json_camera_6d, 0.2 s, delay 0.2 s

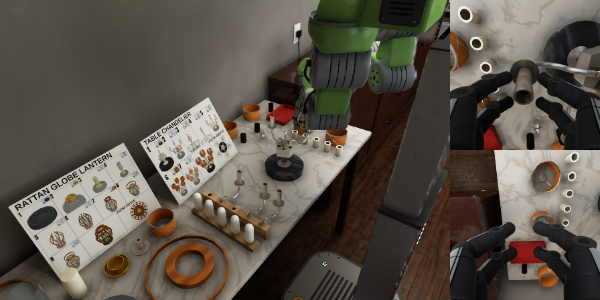R 497 -372 1465, 8 81 58, -65 48 -58, 22, tips 18 -19 147, 18 19 147, -18 19 147, -18 -19 147. L 352 -113 1393, 8 81 59, -82 39 -42, 30, tips 18 23 147, 18 -24 147, -18 -23 147, -18 23 147. Base. Camera 923, -8 -81 -58
{"right": {"position": [0.497, -0.372, 1.465], "rotation": [0.753, 0.335, -0.567, -0.654, 0.484, -0.582], "gripper": 0.022, "thumb": [0.018, -0.019, 0.147], "index": [0.018, 0.019, 0.147], "middle": [-0.018, 0.019, 0.147], "ring": [-0.018, -0.019, 0.147]}, "left": {"position": [0.352, -0.113, 1.393], "rotation": [0.568, 0.449, -0.690, -0.820, 0.385, -0.424], "gripper": 0.030, "thumb": [0.018, 0.023, 0.147], "index": [0.018, -0.024, 0.147], "middle": [-0.018, -0.023, 0.147], "ring": [-0.018, 0.023, 0.147]}, "base": [0.000, 0.000, 0.000]}

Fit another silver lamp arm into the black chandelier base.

{"right": {"position": [0.497, -0.372, 1.465], "rotation": [0.752, 0.335, -0.567, -0.654, 0.484, -0.581], "gripper": 0.022, "thumb": [0.018, -0.020, 0.146], "index": [0.018, 0.019, 0.147], "middle": [-0.018, 0.019, 0.147], "ring": [-0.018, -0.019, 0.147]}, "left": {"position": [0.350, -0.141, 1.372], "rotation": [0.568, 0.449, -0.690, -0.820, 0.385, -0.424], "gripper": 0.035, "thumb": [0.018, 0.026, 0.147], "index": [0.018, -0.026, 0.147], "middle": [-0.018, -0.026, 0.147], "ring": [-0.018, 0.026, 0.147]}, "base": [0.000, 0.000, 0.000]}
